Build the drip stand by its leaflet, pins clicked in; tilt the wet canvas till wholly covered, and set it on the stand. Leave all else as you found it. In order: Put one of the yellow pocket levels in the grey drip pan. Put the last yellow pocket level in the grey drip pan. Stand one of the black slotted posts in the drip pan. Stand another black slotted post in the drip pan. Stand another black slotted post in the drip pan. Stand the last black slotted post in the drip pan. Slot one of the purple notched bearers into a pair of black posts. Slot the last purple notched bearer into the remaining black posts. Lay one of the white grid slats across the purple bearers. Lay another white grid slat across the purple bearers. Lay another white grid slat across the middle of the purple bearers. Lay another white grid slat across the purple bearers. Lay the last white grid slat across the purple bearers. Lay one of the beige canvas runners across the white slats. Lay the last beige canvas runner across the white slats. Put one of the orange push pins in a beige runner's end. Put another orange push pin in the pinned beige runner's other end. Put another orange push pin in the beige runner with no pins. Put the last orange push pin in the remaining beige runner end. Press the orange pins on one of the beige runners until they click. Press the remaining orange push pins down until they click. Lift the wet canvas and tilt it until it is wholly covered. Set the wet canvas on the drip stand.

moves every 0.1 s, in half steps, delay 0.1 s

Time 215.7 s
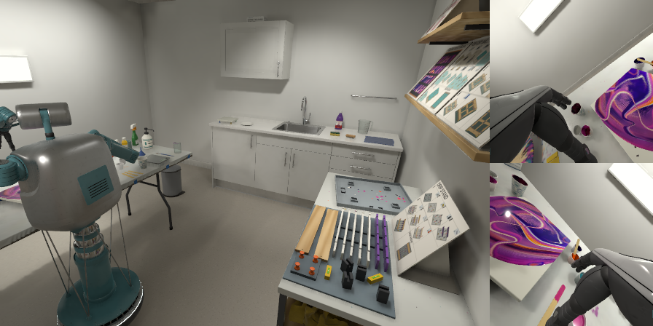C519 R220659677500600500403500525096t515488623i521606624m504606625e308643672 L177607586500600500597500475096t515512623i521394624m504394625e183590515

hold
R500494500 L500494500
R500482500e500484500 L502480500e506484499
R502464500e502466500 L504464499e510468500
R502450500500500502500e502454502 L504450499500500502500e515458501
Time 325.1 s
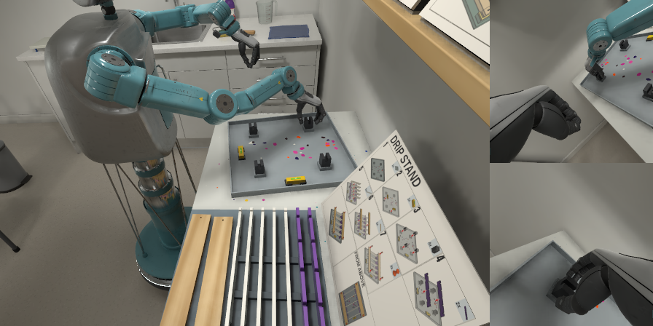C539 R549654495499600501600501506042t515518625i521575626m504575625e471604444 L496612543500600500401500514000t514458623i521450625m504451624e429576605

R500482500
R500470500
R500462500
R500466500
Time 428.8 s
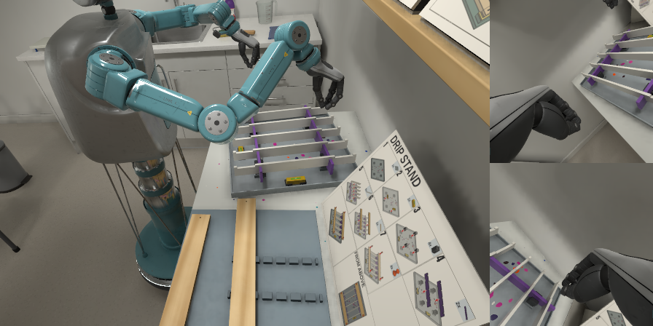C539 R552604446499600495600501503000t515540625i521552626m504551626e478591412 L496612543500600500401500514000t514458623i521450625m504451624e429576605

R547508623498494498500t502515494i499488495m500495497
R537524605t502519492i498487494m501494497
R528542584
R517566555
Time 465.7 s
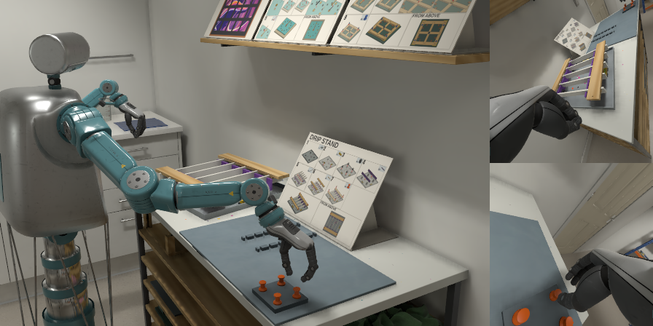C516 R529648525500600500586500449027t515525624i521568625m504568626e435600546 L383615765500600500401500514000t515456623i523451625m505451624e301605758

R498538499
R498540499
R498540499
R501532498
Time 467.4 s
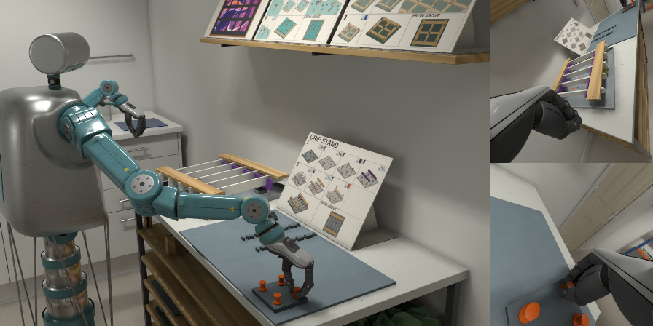C516 R529659525500600500586500449006t515535625i521556626m504556627e436603549 L383615765500600500401500514000t515456623i523451625m505451624e301605758

R500492500t500505498i500497498m500496498
R502472504t501510497i500494497m500495498
R505448512i500497498
R512428532t501510497i499496498
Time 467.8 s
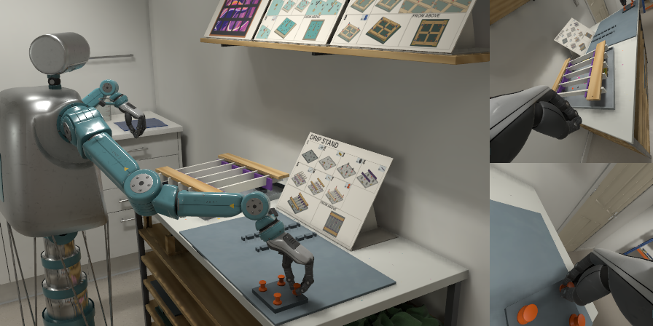C516 R529653526500600500586500449003t515536625i521554625m504555626e436602548 L383615765500600500401500514000t515456623i523451625m505451624e301605758

R521414555i499495498m501495498
R529416583500498500500
R533428605500496500500t501510497i500494498
R532450620500494500500t501511496m500494497
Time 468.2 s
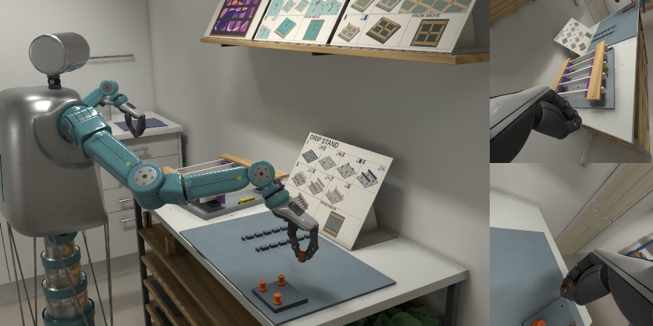C516 R535637541500600500586500450003t515537624i521554625m504555626e441598551 L383615765500600500401500514000t515456623i523451625m505451624e301605758

R529472625500494500500t501513495i499493497
R524490629500492500500m500493497
R518498629500488500500t501512496
R510500630500486500500
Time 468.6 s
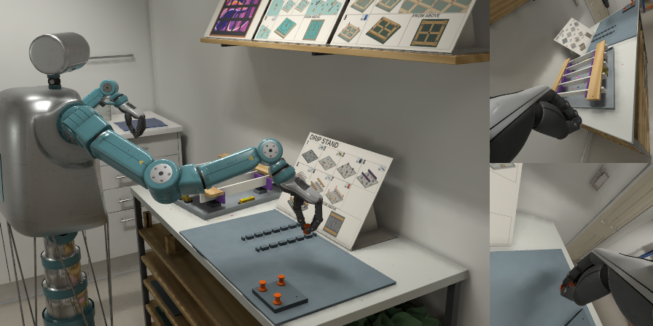C516 R540633568500600499589500455002t516537624i521554625m503555626e448600562 L383615765500600500401500514000t515456623i523451625m505451624e301605758

R503500632498486499500
R493500631498484499500
R484500629498482499500
R473500627498480499500
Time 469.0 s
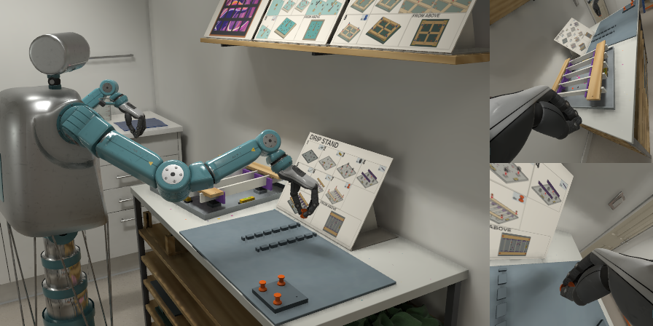C516 R538633595501600498594498465002t516537624i521554625m503554626e451604574 L383615765500600500401500514000t515456623i523451625m505451624e301605758

R464502625499478502500
R454500621499476502500e498516536
R444500618498476499500e495518530
R433500611498474499500e492522528
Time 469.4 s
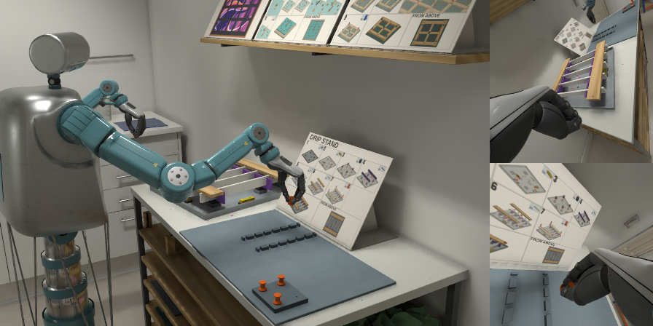C516 R529633620502600497598497481002t516537624i521554625m503554626e450608582 L383615765500600500401500514000t515456623i523451625m505451624e301605757

R427502606498474499500e489526528
R418500601498472499500e489524525
R411502595498472499500
R405500589497472500500
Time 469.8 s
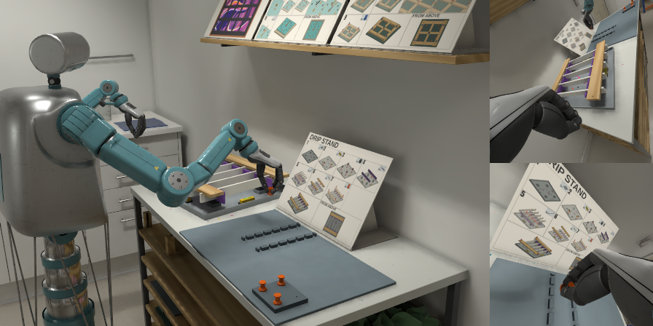C516 R512633641505600496600495501002t516537624i521554625m503554626e448614587 L383615765500600500401500514000t515456623i523451625m505451624e301605758

R400500583497472500500
R397500577498472499500
R392502573498472499500
R391502565498472499500
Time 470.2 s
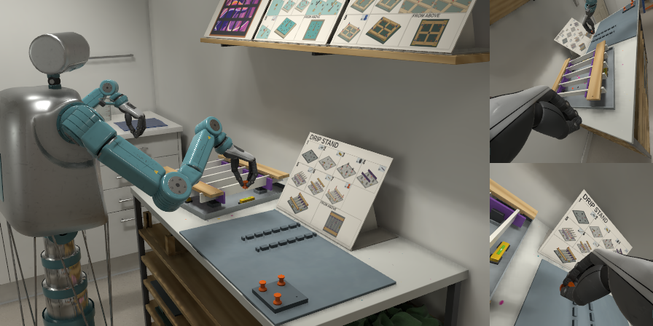C516 R491633658507600495598494521002t516537624i521554625m503554626e444619592 L383615765500600500401500514000t515456623i523451625m505451624e301605758

R395502558498474499500e486516525
R410504547498478499500
R432510534500484500500
R456516520499490502500
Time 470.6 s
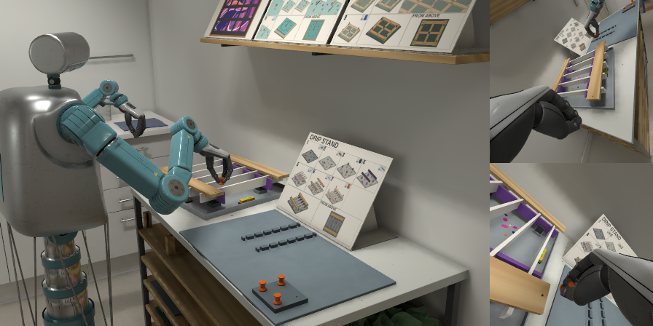C516 R472634668510599496593493536002t516537624i521554625m503554626e441623597 L383615765500600500401500514000t515456623i523451625m505451624e301605758

R479518509t500512496i500494498m501493496
R495514503
R500508500
hold
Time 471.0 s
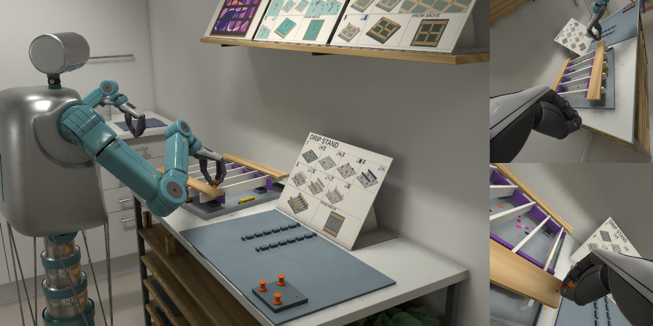C516 R469637669509599495592494538002t516537624i521554625m504554625e440624597 L383615765500600500401500514000t515456623i523451625m505451624e301605758

R500500500
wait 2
R500502503498500499500
R500506506495500496500
R500508506493500496500
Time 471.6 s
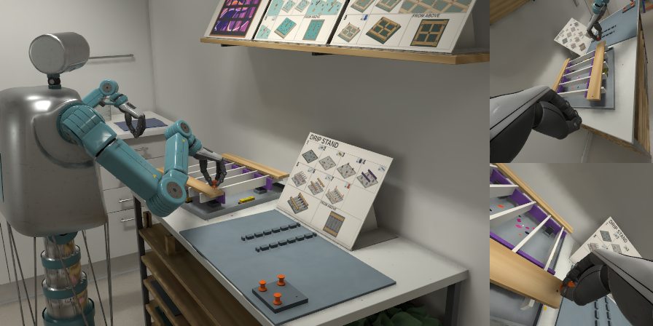C516 R470637669510599494592493538002t516537624i521554625m504554625e440624598 L383615765500600500401500514000t515456623i523451625m505451624e301605758

R499510504493500496500
R500510503
R500512500
R500512500
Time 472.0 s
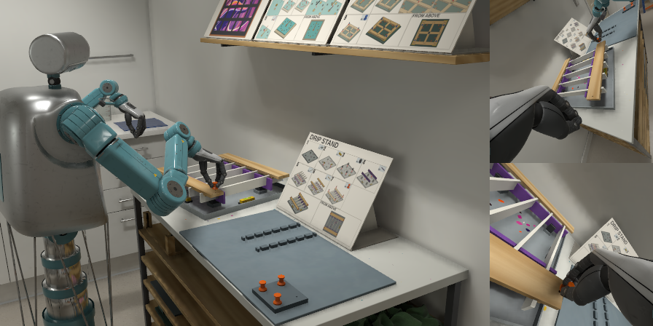C516 R470639670512599490592493538002t516537624i521554625m504554625e439624599 L383615765500600500401500514000t515456623i523451625m505451624e301605758

R500512500
R500508500
R500508500
hold
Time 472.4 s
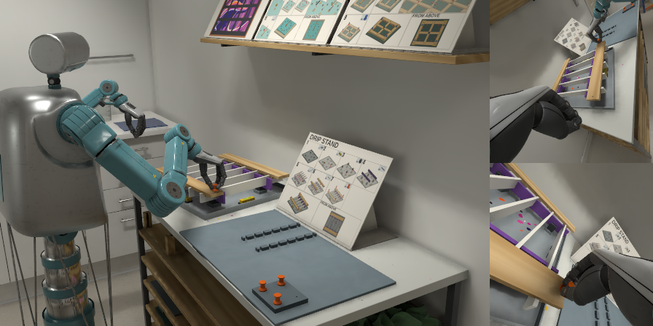C516 R470641670512599491592492538002t516537624i521554625m504554625e439625598 L383615765500600500401500514000t515456623i523451625m505451624e301605758

R500506500
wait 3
Rt499506498i500497499m501496498
Rt499500500i500499500m500499500
Rt500499500i500501500m500501500
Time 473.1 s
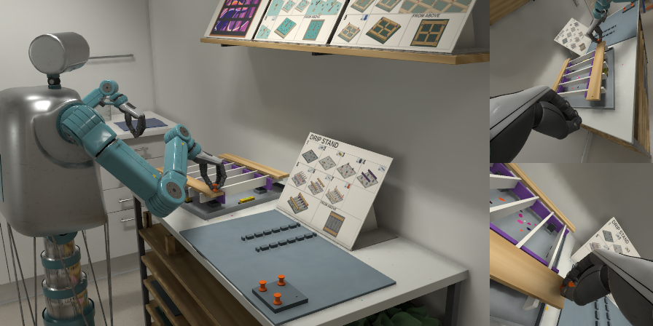C516 R470641670512599491592492538002t515537624i522554625m504554625e439625598 L383615765500600500401500514000t515456623i523451625m505451624e301605758

Rt500499500i500502500m500502500
Rt501498500i500503500m500503500
Rt501497500i500504500m500503500
Rt500490500i500511500m500511500
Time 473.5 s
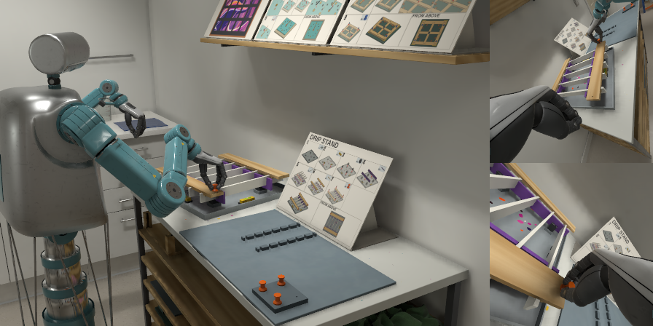C516 R470641670512599491592492538007t515535624i522556625m504557625e439625598 L383615765500600500401500514000t515456623i523451625m505451624e301605758

Rt500487500i500511500m500511500
Rt500488500
Rt500497500
Rt500502500
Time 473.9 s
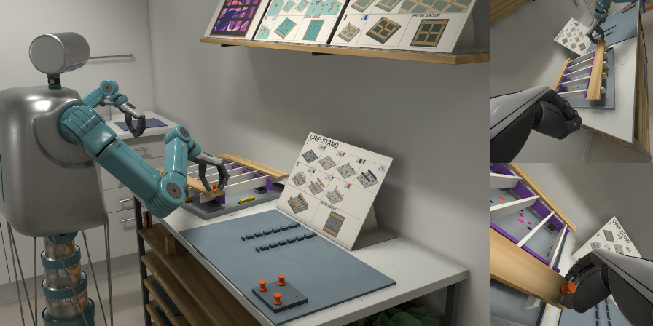C516 R470642670512599491592493538030t516522624i522567625m504568625e439625598 L383615765500600500401500514000t515456623i523451625m505451624e301605758

hold
R500496500
R500488500
R501472498
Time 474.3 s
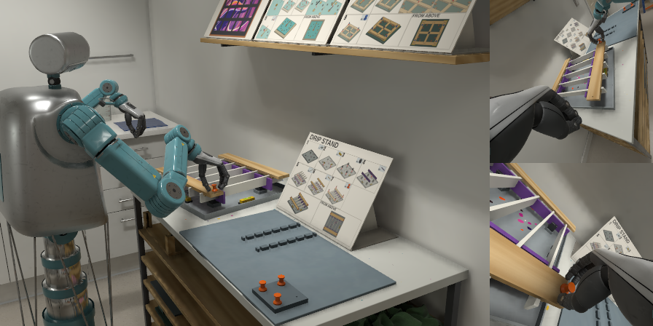C516 R470641670512599491592493538028t516525624i522568625m504568625e439625598 L383615765500600500401500514000t515456623i523451625m505451624e301605758

R503452497
R508450488502500501500
R519462472502502504500
R536480446503504508500
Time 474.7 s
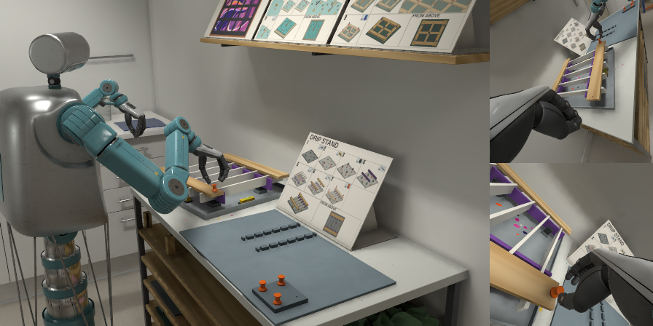C516 R471632668511599491592493538028t516525624i522568625m504568625e442622599 L383615765500600500401500514000t515456623i523451625m505451624e301605758

R552492421507508514500
R562500400510508519500e504486409
R567500389512510523500
R568500381512510523500
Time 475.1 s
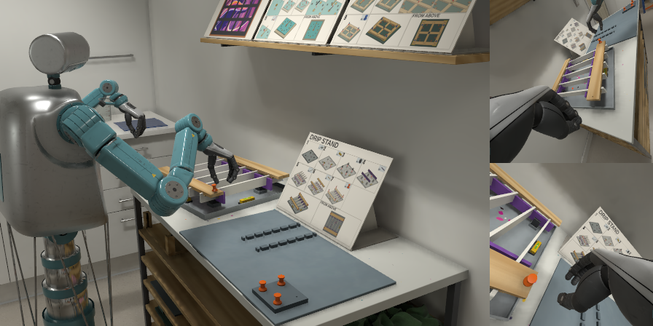C516 R481631651500600496594501533028t516525624i522568625m504568625e443619582 L383615765500600500401500514000t515456623i523451625m505451624e301605758

R566500380513510522500
R563500378511510520500
R559500376511510518500
R554500375511510515500
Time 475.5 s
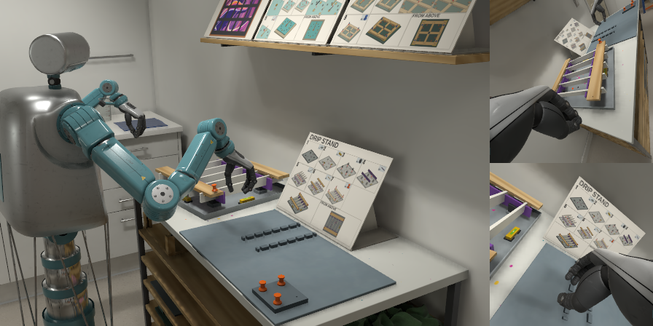C516 R494631627484599506595514527028t516525624i522568625m504568625e440615565 L383615765500600500401500514000t515456623i523451625m505451624e301605758

R550500374508512512500
R546500373506512508500
R543502373503510505500
R539502372500510500500
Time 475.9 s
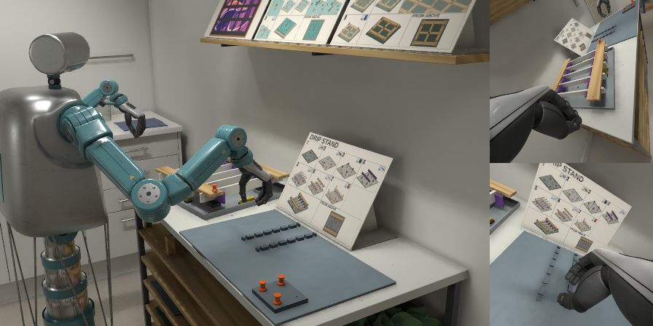C516 R504631601477596514596520521028t516525624i522568625m504568625e436610554 L383615765500600500401500514000t515456623i523451625m505451624e301605758

R534500371497510497500
R530500370495510493500
R526500372494508492500
R521500371491508489500
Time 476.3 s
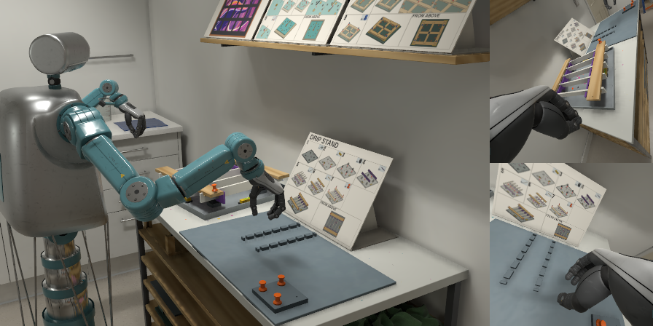C516 R511631574480597514597518514028t516525624i522568625m504568625e432606547 L383615765500600500401500514000t515456623i523451625m505451624e301605758

R519500371489510485500
R514504370487510484500
R511512370486510485500
R509528373486510485500
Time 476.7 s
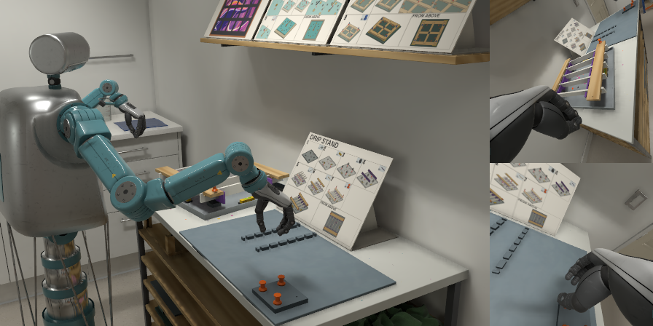C516 R515631547490599509599509507028t516525624i522568625m504568625e429605543 L383615765500600500401500514000t515456623i523451625m505451624e301605758

R505550378485508487500
R502564396488508490500
R501566422492506493500
R499554452495504496500
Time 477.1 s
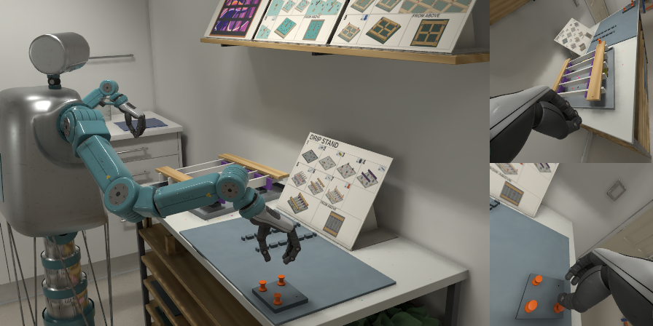C516 R517641523499600502600501501028t516525624i522568625m504568625e427605542 L383615765500600500401500514000t515456623i523451625m505451624e301605758

R500536476
R501518493
hold
hold
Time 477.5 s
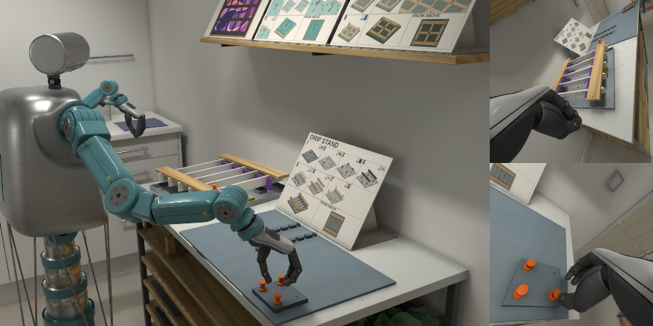C516 R517647518500600500600500500028t516525624i522568625m504568625e427606542 L383615765500600500401500514000t515456623i523451625m505451624e301605758

hold
hold
hold
R498514499500502500500
R498528499
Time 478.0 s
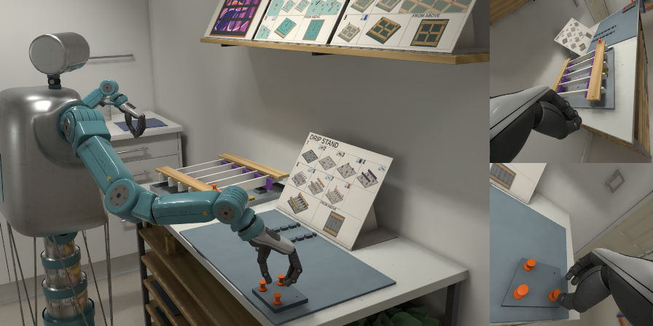C516 R517648518500600500600500499028t516525624i522568625m504568625e427606543 L383615765500600500401500514000t515456623i523451625m505451624e301605758

R498538499500502500500
R500540500
R500538500
R500534500
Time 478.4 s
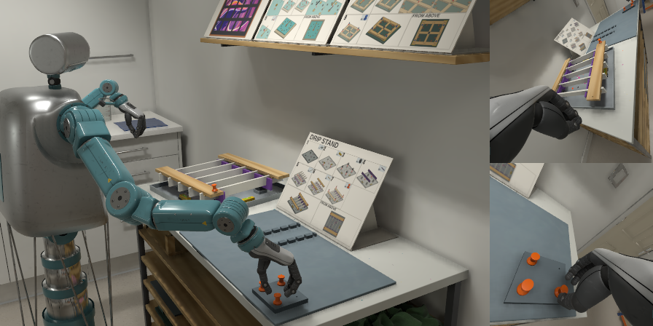C516 R517656518500600500600500498028t516525624i522568625m504568625e427609544 L383615765500600500401500514000t515456623i523451625m505451624e301605758

R500518500
hold
R500500500497500500500
hold
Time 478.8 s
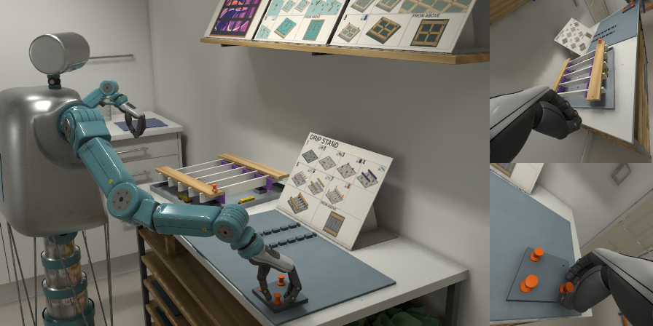C516 R517659518500600500600500498028t516525624i522568625m504568625e427609545 L383615765500600500401500514000t515456623i523451625m505451624e301605758

hold
Rt499505500i500496500m501495500
hold
Rm500495500
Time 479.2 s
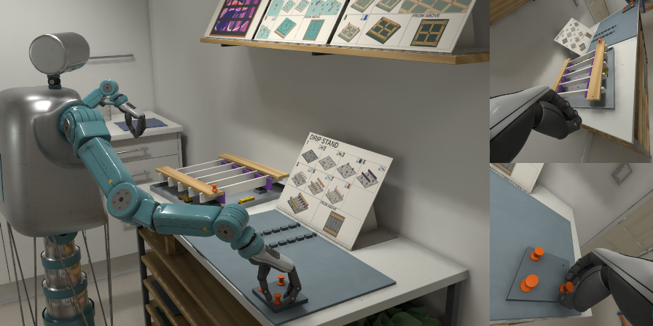C516 R517659518500600499600500498021t515528624i522565625m504565625e427609545 L383615765500600500401500514000t515456623i523451625m505451624e301605758

Rt500504500i500496500m500495500
Rt500504500m500495500
Ri500496500m500495500
Rt500504500i500496500m500495500
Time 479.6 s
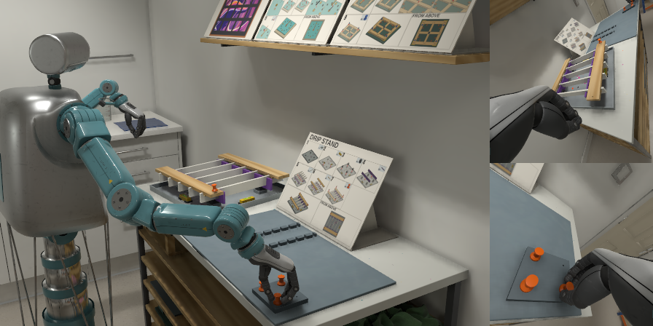C516 R517659518500600499600500498012t515533624i522561625m504559625e427609545 L383615765500600500401500514000t515456623i523451625m505451624e301605758

Rt500504500i500496500m500495500
Rt500504500i500496500m500495500
Rt500502500i500496500m500499500
R500498500t500499500i500496500
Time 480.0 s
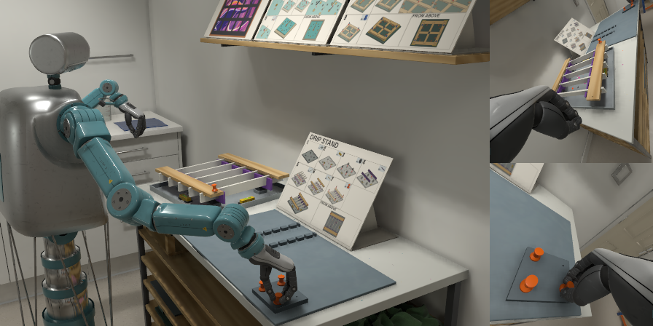C516 R517659518500600499600500498006t515535625i522557625m504556626e427609545 L383615765500600500401500514000t515456623i523451625m505451624e301605758

R500490500t500503499i499499500m500497499
R501470508500498500500t501508497i499497498m500496498
R502444523500496500500t501510497
R504424548500488500500t501510497i500496498m500496498
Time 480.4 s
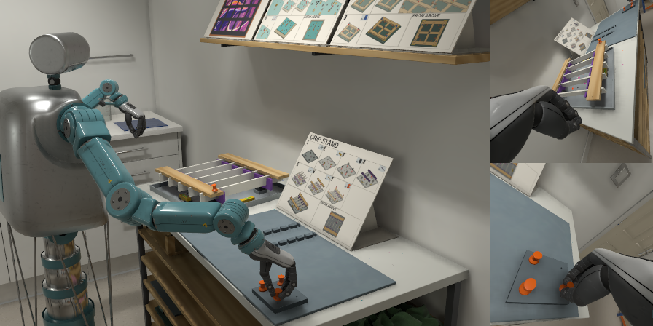C516 R517653520500600499600500500004t515536624i521556625m504555626e426609544 L383615765500600500401500514000t515456623i523451625m505451624e301605758

R506412579500480500500
R507416609498474499500t501510497i500494498m501495498
R506428631498470499500t501511497
R502450644501466498500t501512496i499493497m501494497
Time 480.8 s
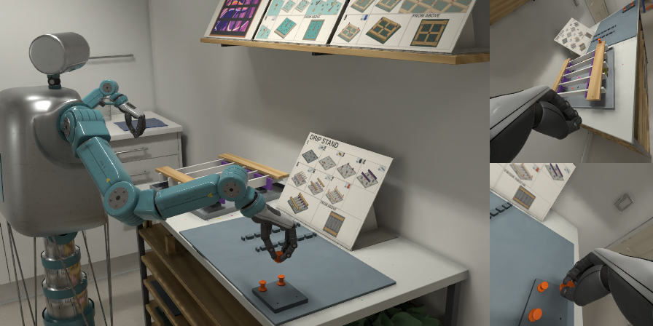C516 R518636541501600498599499516003t516537624i522555625m504555626e426608543 L383615765500600500401500514000t515456623i523451625m505451624e301605758

R499474649501464498500t500512496i499494498
R494492651501464498500
R492500651501464498500
R489500651501464498500
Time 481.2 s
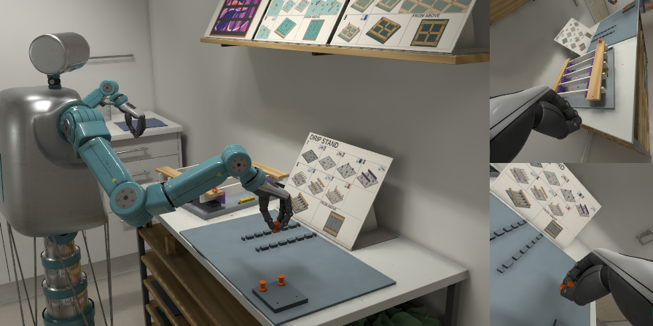C516 R517632571503600498592498540003t516537624i521555625m505555626e429610547 L383615765500600500401500514000t515456623i523451625m505451624e301605758

R483500652501466498500
R477500649501466498500
R473502648501466498500
R467502649503468497500
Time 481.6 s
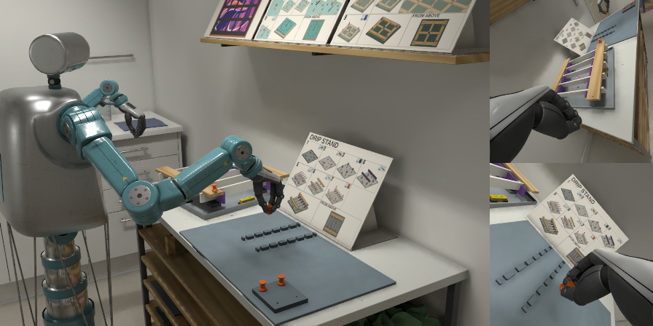C516 R513632602505600498579498561003t515537624i521555625m505555625e435611554 L383615765500600500401500514000t515456623i523451625m505451624e301605758

R463502647503468497500
R459500646501468498500
R453500644501470498500
R448500643501472498500t500510497i499495498m500495498
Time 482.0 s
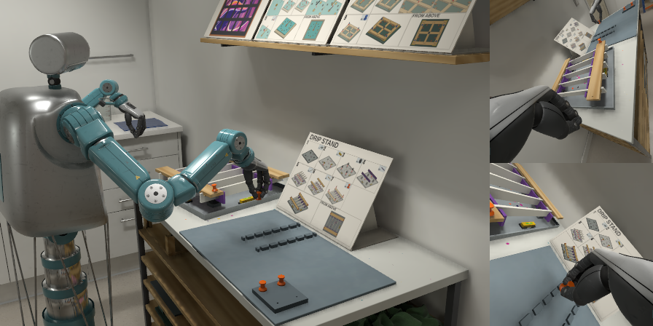C516 R504632632506600499564496577002t515537624i521555625m505555625e441615567 L383615765500600500401500514000t515456623i523451625m505451624e301605758

R444500639501472498500t500511497i499494498m500494498
R438498637503474497500t500510497i500495498m500495498e511522586
R432500634503474497500t500508498i500496499
R428500630501476498500
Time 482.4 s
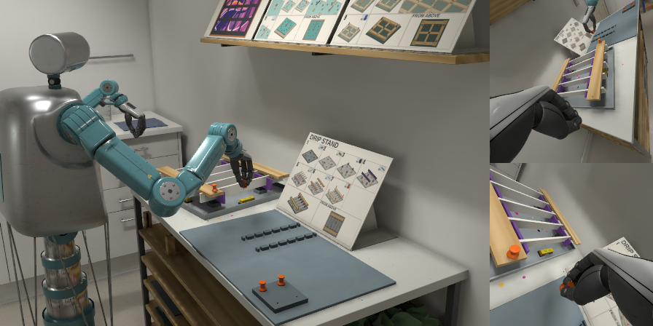C516 R491632660508600501548495587003t515537624i521555625m504554626e444619584 L383615765500600500401500514000t515456623i523451625m505451624e301605758

R423500626501478498500t500508497
R419500625501478498500
R414500621503480500500
R410500617503482500500
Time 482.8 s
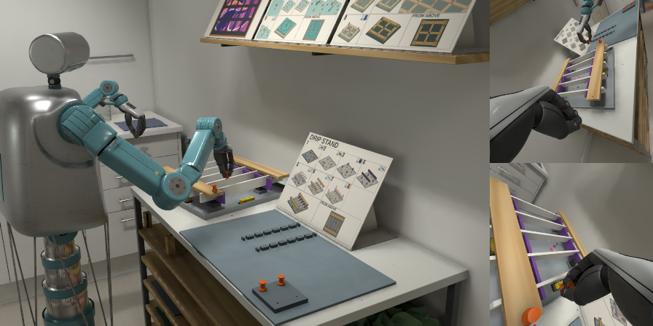C516 R472632689509600503533494594003t515537624i521555625m504554626e443620603 L383615765500600500401500514000t515456623i523451625m505451624e301605758

R407500615501482498500
R404500612501484498500
R399498611501486498500e492476577
R395498607501488498500e496466573
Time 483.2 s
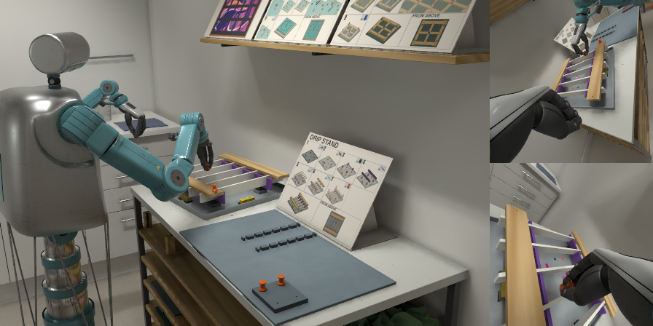C516 R452632713510599504522494597003t515537624i521555625m504554626e439618621 L383615765500600500401500514000t515456623i523451625m505451624e301605758

R394500602502488501500t500510497e480472578
R390502598502490501500t500511497i499495498
R385500597503492500500t500512496i499494498m500494497e461472582
R388498591501492498500e477448575
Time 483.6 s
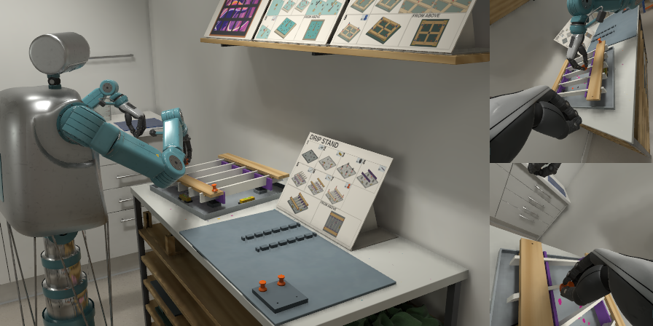C516 R431632731509599505516494598003t515537624i521555625m504554626e433613638 L383615765500600500401500514000t515456623i523451625m505451624e301605758

R397498580e487432568
R414506563502496501500e486438556
R437516546e485458539
R461520527e488478524
